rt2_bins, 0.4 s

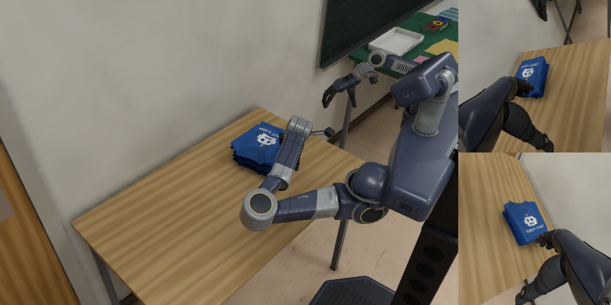R 424 -350 262, 0 0 -100, 81 58 0, 96, tips 15 -12 123, 21 106 124, 4 106 126, -13 107 121, -27 101 104. L 399 45 272, 0 0 -100, -62 78 0, 96, tips 15 12 123, 21 -106 124, 4 -106 126, -13 -107 121, -27 -101 104. Base. Camera -132 1046 1244, 49 -59 -65, -78 -62 -3

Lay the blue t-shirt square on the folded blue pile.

1 128 128 128 128 128 128 0 128 128 128 128 128 128 128 128 128 128 128 128 128 128 128 128 128 128 128 128 128 0 128 128 128 128 128 128 128 128 128 128 128 128 128 128 128 128 128 128
